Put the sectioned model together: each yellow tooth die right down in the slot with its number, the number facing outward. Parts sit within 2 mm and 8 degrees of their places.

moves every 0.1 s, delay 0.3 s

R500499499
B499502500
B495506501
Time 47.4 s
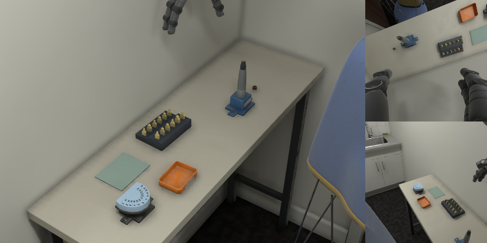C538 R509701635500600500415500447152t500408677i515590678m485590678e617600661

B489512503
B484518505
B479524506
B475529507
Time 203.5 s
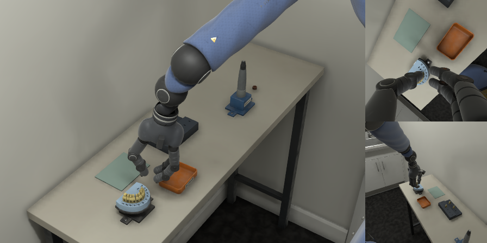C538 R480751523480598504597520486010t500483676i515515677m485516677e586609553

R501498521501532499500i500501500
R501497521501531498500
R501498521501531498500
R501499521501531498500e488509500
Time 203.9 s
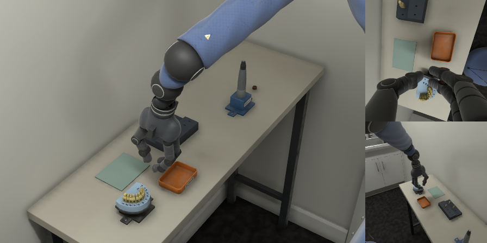C538 R481750533486598512580519443011t500483677i515516678m485516678e584611553

R501500521501531498500e488509501
R501499521501532499500e489511503
R501499522500532499500e490514505
R501499522500531498500e490515506
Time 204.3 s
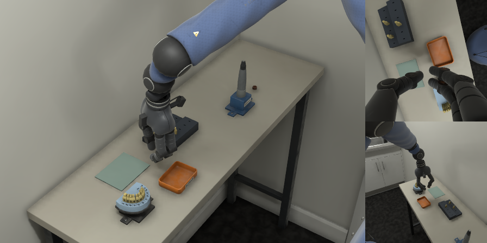C538 R482750544496598517545517413011t500483677i515516678m485516678e580614554

R501499522500531498500e490516507
R500499522500531499500e492516508
R501499522500531499500e493517509
R501498522499531499500e494518510
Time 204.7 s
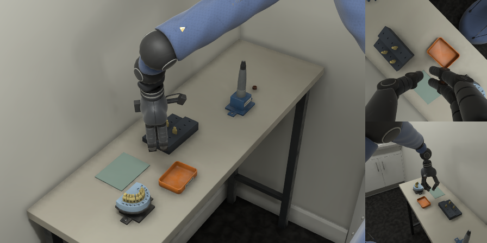C538 R483750554506599516500516401011t500483677i515516678m485516678e577620557

R501499522499531499500e495519511
R501499523499531499500e496518511
R502499522499531500500e497516510
R502499522499532500500e498509505
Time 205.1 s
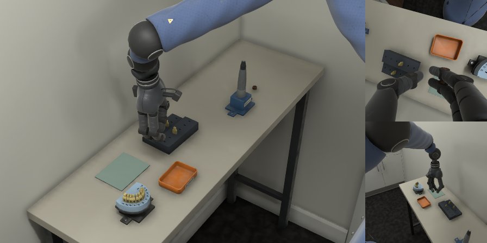C538 R483750564514599510454515412011t500483677i515516678m485516678e576627561

R502499522499531500500e498509506
R502499522500531500500e500515512
R502501523499531500500e502514512
R502502523499531500500e504511510
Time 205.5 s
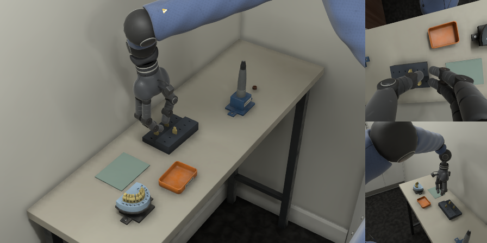C538 R484750574517599500419514443011t500483677i515516678m485516678e576630565

R502502522499531501500e507515515
R502503521499531501500e510521520
R502505522499531501500e511524522
R502507520500531501500e513524522
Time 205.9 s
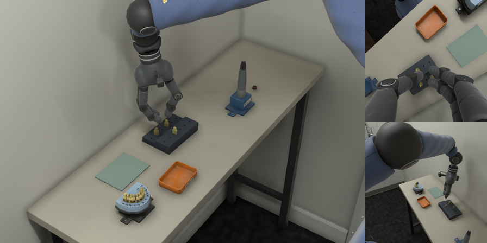C538 R485751584515599491402513487011t500483677i515516678m485516678e579636571

R503511518500532501500e516526523
R502513515500531501500e517528523
R502516509499526501500e515526520
R501517504499520501500
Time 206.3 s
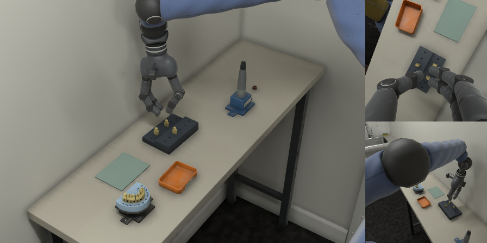C538 R486754593509599485405512528011t500483677i515516678m485516678e584642578

R500511500500512501500
hold
hold
hold
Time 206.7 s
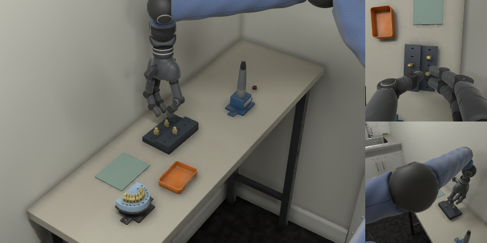C538 R487762598500598482424512564011t500483677i515516678m485516678e592653587

R500504499
R500510499501500500500
R500512499
R500510499
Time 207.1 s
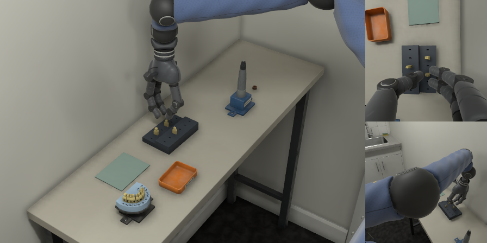C538 R486762598500598483425511565011t500483677i515516678m485516678e593654588

R500508499
R500506498
R500504498
R500503499
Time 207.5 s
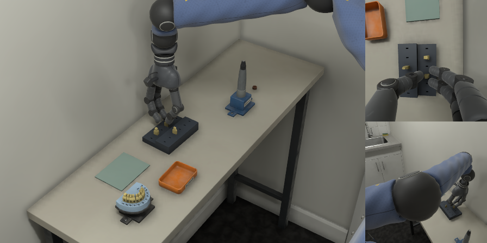C538 R487768598500599483425511565011t500483677i515516678m485516678e592657589

R500502499
hold
hold
Rt500504500i500496500m500497500
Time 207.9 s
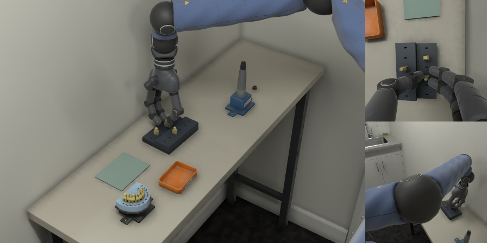C538 R486770598500599483425511565011t500483677i515516678m485516678e592658589

Rt500503499i500499500m500499500
Rt500504498i500497499m500498499
Rm500498499
Rt500503499i500498499m500496499
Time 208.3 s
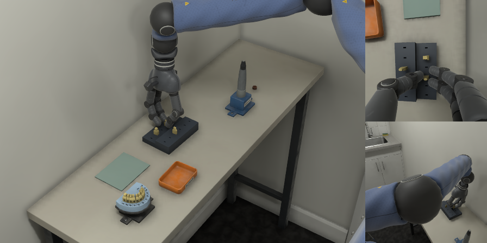C538 R486770598500599483425511565008t500484677i515514678m485515678e592658589

hold
hold
hold
hold
